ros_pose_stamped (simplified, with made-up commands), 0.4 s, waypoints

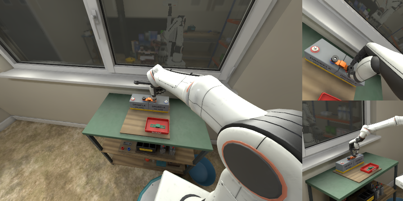R 539 400 143, 0 0 -100, 96 30 0, 10, tips 22 45 177, 22 89 178, 10 63 99, -14 58 89, -30 58 80. Camera 16 192 644, 66 30 -69, 41 -91 0
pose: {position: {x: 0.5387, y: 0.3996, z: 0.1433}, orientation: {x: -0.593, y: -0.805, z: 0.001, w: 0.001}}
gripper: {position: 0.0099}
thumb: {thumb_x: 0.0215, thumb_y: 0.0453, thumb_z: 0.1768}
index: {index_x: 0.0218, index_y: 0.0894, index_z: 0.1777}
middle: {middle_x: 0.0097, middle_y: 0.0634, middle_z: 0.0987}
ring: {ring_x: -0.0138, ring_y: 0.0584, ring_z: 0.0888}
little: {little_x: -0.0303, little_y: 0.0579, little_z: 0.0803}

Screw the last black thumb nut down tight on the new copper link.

pose: {position: {x: 0.5374, y: 0.4008, z: 0.1428}, orientation: {x: -0.597, y: -0.802, z: 0.000, w: 0.001}}
gripper: {position: 0.0155}
thumb: {thumb_x: 0.0136, thumb_y: 0.0423, thumb_z: 0.1761}
index: {index_x: 0.0286, index_y: 0.0934, index_z: 0.1779}
middle: {middle_x: 0.0097, middle_y: 0.0634, middle_z: 0.0979}
ring: {ring_x: -0.0139, ring_y: 0.0581, ring_z: 0.0879}
little: {little_x: -0.0298, little_y: 0.0579, little_z: 0.0805}
